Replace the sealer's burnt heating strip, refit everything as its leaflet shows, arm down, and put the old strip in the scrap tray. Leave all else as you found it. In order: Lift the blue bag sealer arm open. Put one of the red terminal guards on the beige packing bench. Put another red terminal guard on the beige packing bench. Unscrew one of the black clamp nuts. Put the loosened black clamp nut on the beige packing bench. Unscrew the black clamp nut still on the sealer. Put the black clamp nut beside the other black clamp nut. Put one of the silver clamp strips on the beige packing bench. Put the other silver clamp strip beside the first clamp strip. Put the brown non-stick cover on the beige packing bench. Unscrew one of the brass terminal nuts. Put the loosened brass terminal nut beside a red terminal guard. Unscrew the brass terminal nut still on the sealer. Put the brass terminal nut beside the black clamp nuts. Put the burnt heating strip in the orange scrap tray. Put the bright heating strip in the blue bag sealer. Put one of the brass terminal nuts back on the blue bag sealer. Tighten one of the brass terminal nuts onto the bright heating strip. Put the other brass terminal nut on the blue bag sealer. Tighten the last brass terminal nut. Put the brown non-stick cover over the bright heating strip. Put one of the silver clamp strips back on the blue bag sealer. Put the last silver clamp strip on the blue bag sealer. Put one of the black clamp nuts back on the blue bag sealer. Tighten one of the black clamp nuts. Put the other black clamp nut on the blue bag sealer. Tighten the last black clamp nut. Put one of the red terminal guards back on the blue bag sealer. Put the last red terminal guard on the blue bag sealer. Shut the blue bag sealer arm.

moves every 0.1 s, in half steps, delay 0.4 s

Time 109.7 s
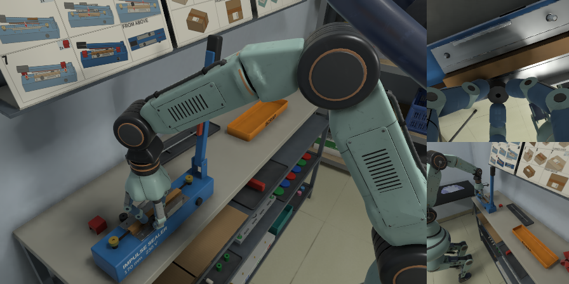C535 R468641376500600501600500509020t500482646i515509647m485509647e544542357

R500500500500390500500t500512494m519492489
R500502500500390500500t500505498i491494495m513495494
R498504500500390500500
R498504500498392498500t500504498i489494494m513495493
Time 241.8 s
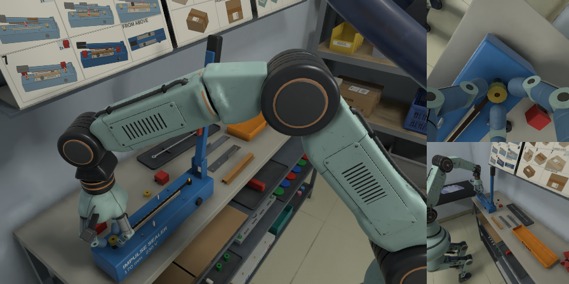C535 R449640361499600500417499556025t500479647i518510647m482511647e531550353

R502500500500614500500
R502500500500612500500
R500504500502612500500
R498506500502594500500
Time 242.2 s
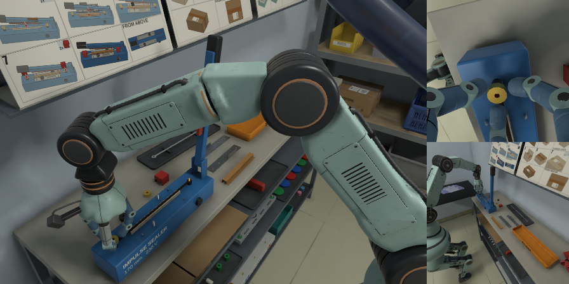C535 R449640361500600500489500599025t500479647i518510647m482511647e531550353

R500504500500550500500
R500500500500516500500
R500500500
hold
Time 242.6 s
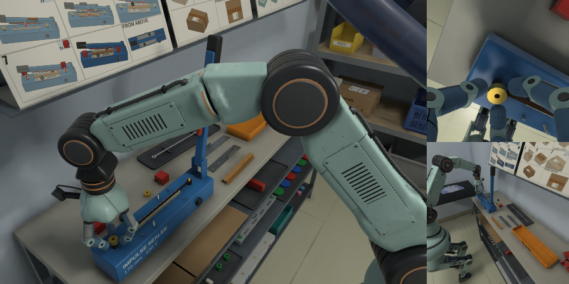C535 R449640361500600500566500575025t500479647i518510647m482511647e531550353

Rt500505500i496498500m505497500
hold
Rt500505500i496498500m505497500
Rt500501500i495497500m504497499
Rt500505497i494497497m507496496
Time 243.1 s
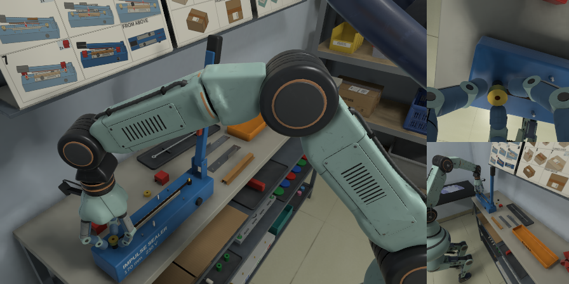C535 R449641361500600500576500565025t500479647i518510647m482511647e531551353

Rt500511495i488493493m514492492
Rt500514493i485492490m517490489
Rt500512494i487493492m516491491
R500498500500482500500
R500498500500436500500m516491491
R500498500500400500500
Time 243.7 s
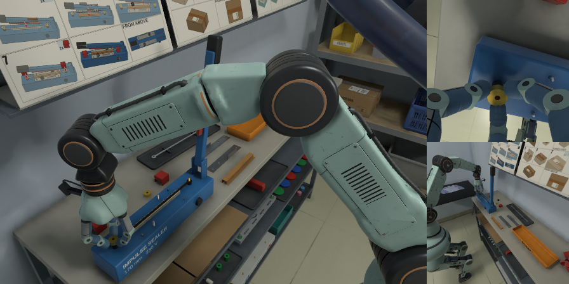C535 R449641361500600500576500565015t500484646i513507646m486508647e531551353

R500498500500386500500t500513494i485492491m518489489
R500498500500382500500t500515492i483491489m520488487
R502498500498384500500t500516492i481490488m522487486
R502498500498384500500
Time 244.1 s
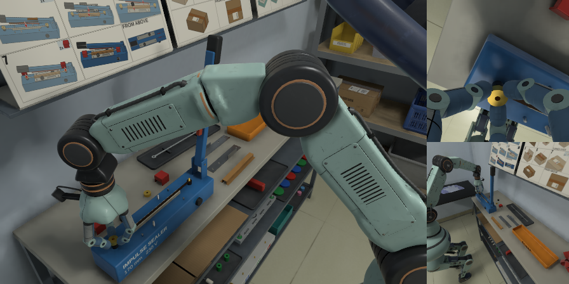C535 R449641361500600501552500586014t500485646i513507646m487508647e531551353

R500498502500382500500
R500498502500382500500
R500498500500386500500
R500498502500384500500
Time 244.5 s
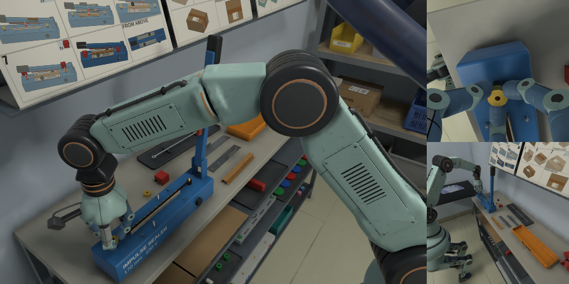C535 R449641361499600500468500595014t500485646i513507646m487508647e531550353

R500498502500384500500
R500498502500384500500
R500498502500384500500
R500498502500382500500
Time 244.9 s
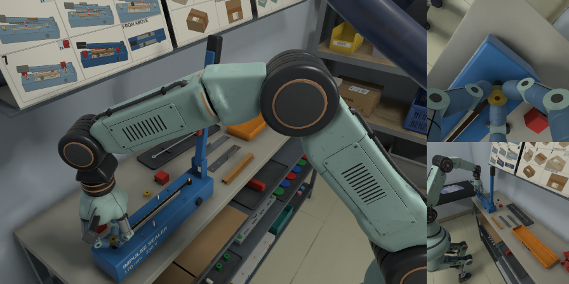C535 R449641361499600500406499535014t500485646i513506646m487508647e531550353

R500498502500382498500t500516491i480492488m520486486
R500498502500384498500
R498498500500384500500
R498498500500384500500
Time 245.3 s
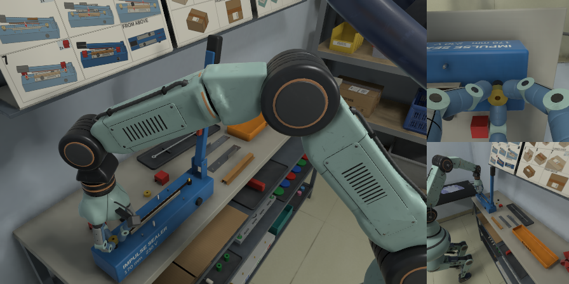C535 R449641361499600500413499450014t500485646i513506646m487508646e531550353

R498498500500384500500
R498498500500384500500
R500500500500384500500
R500500500500384500500
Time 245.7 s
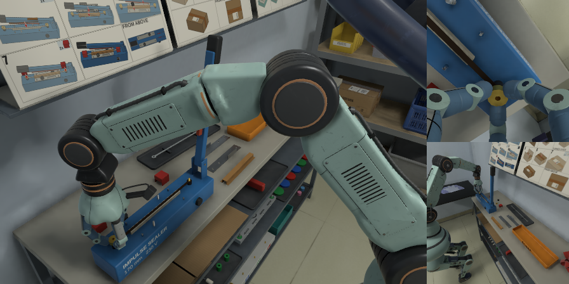C535 R449641361500600500483500401014t500485646i513507646m487508647e531550353

R500500500500382500500
R500500500500402500500
R500500500500446500500
hold
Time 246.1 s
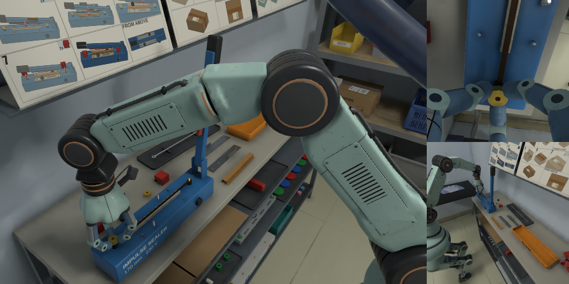C535 R449641361499600501565501424014t500485646i513507646m487508647e531550353

Rt500512494i486494492m517489489
Rt500510495i487495493m515489490
R500498500
R500488500m516489490
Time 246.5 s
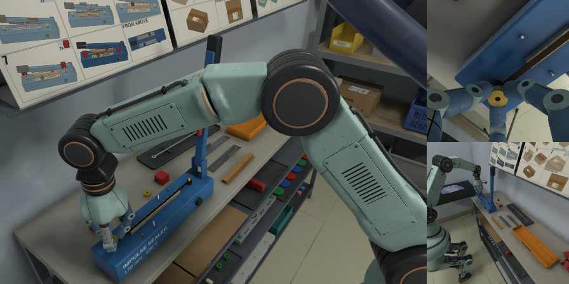C535 R449641361499600501596501471014t500485646i513507645m487508647e531550353

R500480500
R500474500
R500476500
hold
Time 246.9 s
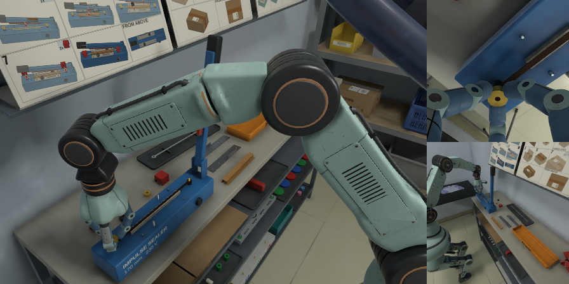C535 R449640361499600501596501471014t500485646i513508646m486508647e531550353

hold
hold
R499488512500528500500i489495494m515491491
R497480526500558500500t500509496i491496495m513492492
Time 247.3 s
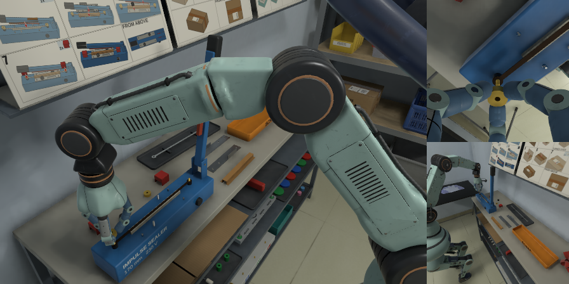C535 R449635361499600501596501471014t500485646i512508646m486508647e532549352

R496488538500582500500t500508497i491496496
R495502544500598500500t500508496
R493512546500604500500t500509496i490496495m514491492
R495516546500604500500
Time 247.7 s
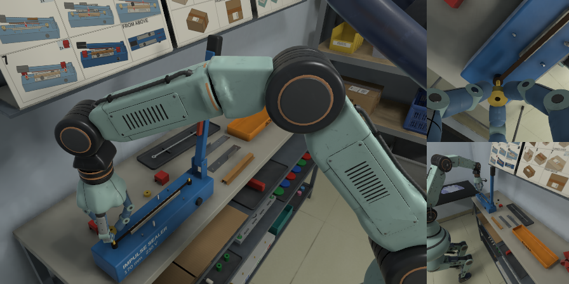C535 R449633363499600501590501457014t500485646i513508646m486508647e532549353

R495516546502604500500m513491493
R495518546502604500500m512491493
R495518546502602500500t500508496i491497496
R495516546500604500500m512492493
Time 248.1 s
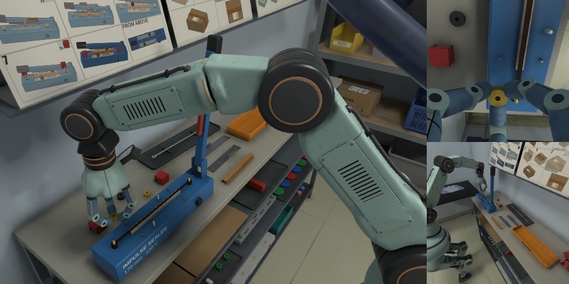C535 R448634372500600500539501408015t500485646i513508646m486508646e531551356

R497516546500604500500
R495516548502604502500
R495518546502604502500
R495518546502604500500
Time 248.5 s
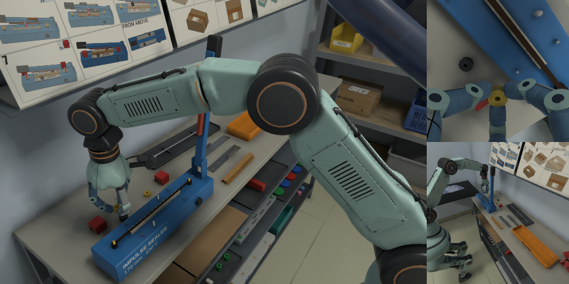C535 R447638383500600501463501407015t500485646i513508646m486508647e528554360

R495520546502604500500
R495524546502604502500
R495536546502602502500
R496548542502594502500
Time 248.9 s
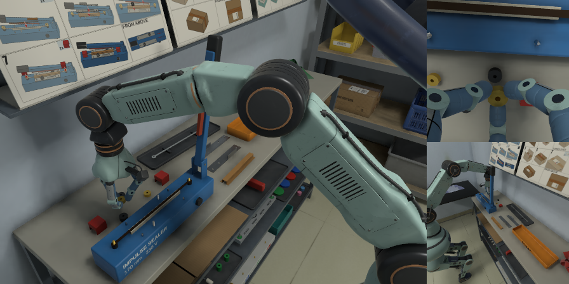C535 R446642393500600501408500461015t500485646i513508646m486508647e526558364

R497554528500566500500
R499552514500534500500
R499542506502514502500
R502530500t499505498i496498498m509494495
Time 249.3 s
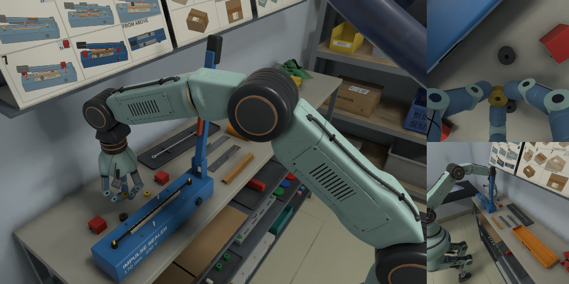C535 R445648403500600502407500537015t500485646i513508646m486508647e523564369

R502514498500500500500
R500504500
Rm510494495
hold
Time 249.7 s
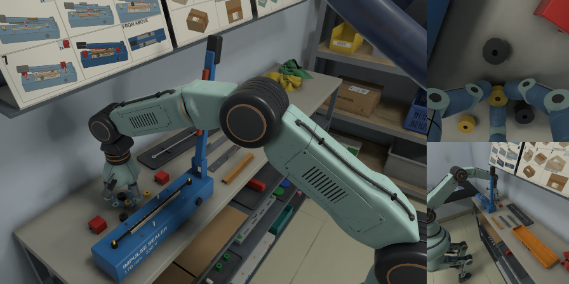C535 R444659406500600502419499558015t500485646i513508646m486508647e520569372

Rt500504498m507495496
Rt500501500i498500500m502498499
Rt500499500i501501500m499500500
R500502500t500497500i503502500m497501500
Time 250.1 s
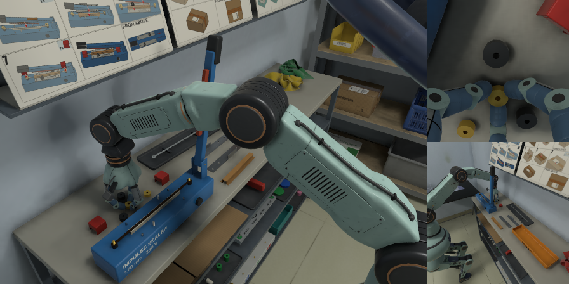C535 R445660406500600502419499558016t500484646i514508646m487508646e520570372

Rt500495500i505503500m496502500
Rt500489500i510506500m490505500
Rt500488500m489506500
Rt500489500i509506501m489506500
Rt500492500i506504501
hold
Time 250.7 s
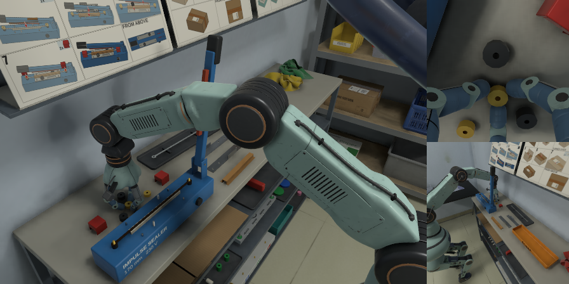C535 R445660406500600502419499558022t500481646i517509646m484510646e520570372

Rt500504500i497498500m505497499
Rt500510498i492495497m511493497
Rt500512497i489493496m514492496
Rt500508498
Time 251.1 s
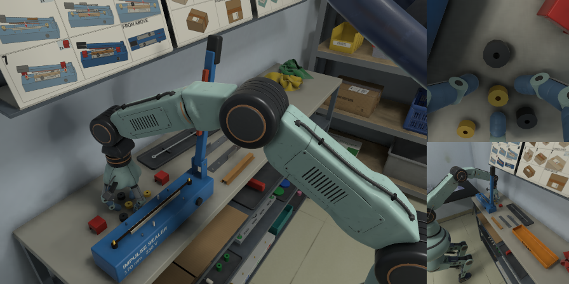C535 R445660406500600501419499558045t500468646i524514646m473516646e520570372

Rt500505499i494497498m507496498
Rt500494503i508505504m492505504
Ri510507505m490506504
Ri510507504m489506504
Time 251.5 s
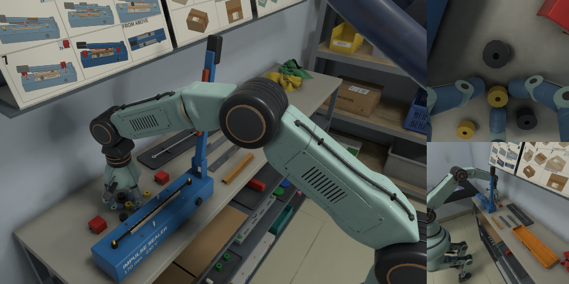C535 R445660406500600501419499558025t500478644i517509643m483510643e520570372

Ri505503501m496503501
R500498500i503502501m499501500
R500482500t500498500i503501501
R500458498t500499500i501500501
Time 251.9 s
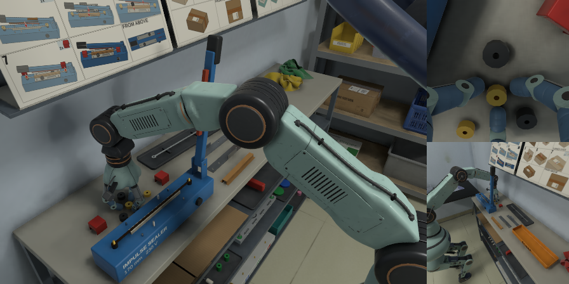C535 R445660406500600502419499558033t500475646i521512646m479512646e520570372

R509434493i500499500
R522424484t500501500i499499500
R542428468
R559440452498500500500
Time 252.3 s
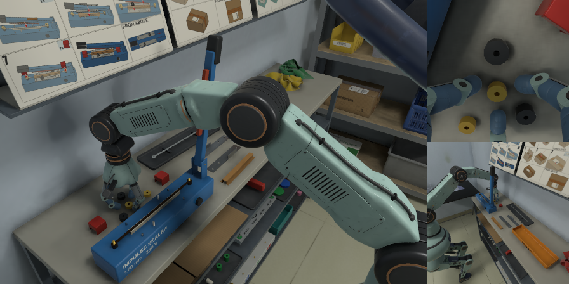C535 R445657406500600502419499558040t500472647i524514647m476514647e520569372

R570462443
R573480441498500500500
R559490452
R542494468
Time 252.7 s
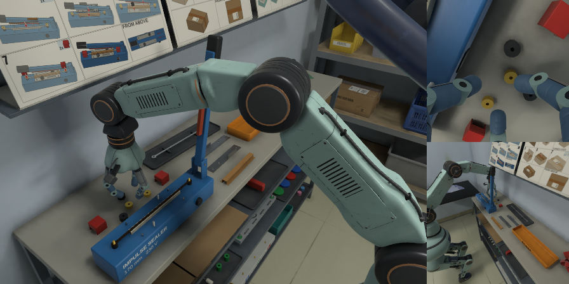C535 R451642401500600502419499558039t500473647i524513647m476514647e527559368

R520498484
hold
hold
R500500500
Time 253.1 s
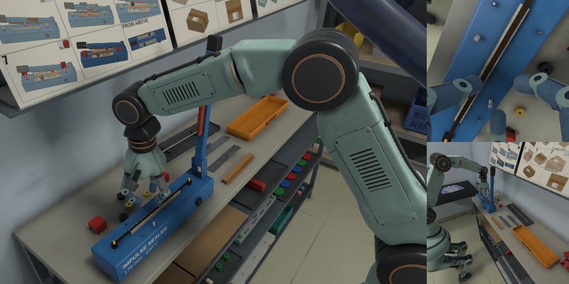C535 R465637389499600501419498558038t500473647i524513647m476514647e541545362

hold
Rt500492503i506504502m494503503
Rt500478505i519512504m479512505
Rt500460504i535520503m463521503
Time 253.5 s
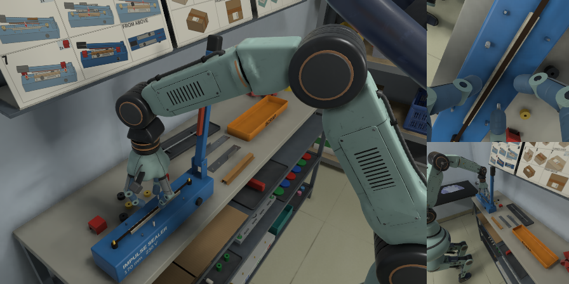C535 R467637388499600501419499558038t500473647i524513647m476514647e543544361

Rt500456499i537522499m460523498
Rt500466495i528516496
Ri518510495m484509495
Ri509505497
hold
